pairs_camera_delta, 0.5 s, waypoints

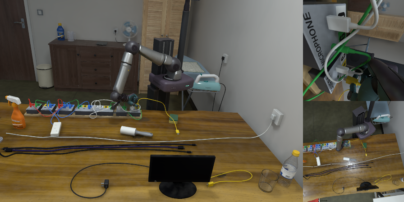R -97 33 1764, 81 50 31, -7 -44 90, 1, tips 17 35 107, 18 57 109, 7 46 63, -10 42 56, -22 41 51. Base. Camera 1647, 7 -90 -43

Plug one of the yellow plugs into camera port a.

position x=+1 y=+6 z=+3 rotation rx=-0.1 ry=+0.2 rz=-3.9 grip=-1 thumb thumb_x=+3 thumb_y=+23 thumb_z=-15 index index_x=+5 index_y=-22 index_z=-16 middle middle_x=+0 middle_y=+0 middle_z=+0 ring ring_x=+0 ring_y=+0 ring_z=+0 little little_x=+1 little_y=-1 little_z=+1 | base forward=+0 left=+0 turn_left=+0.0
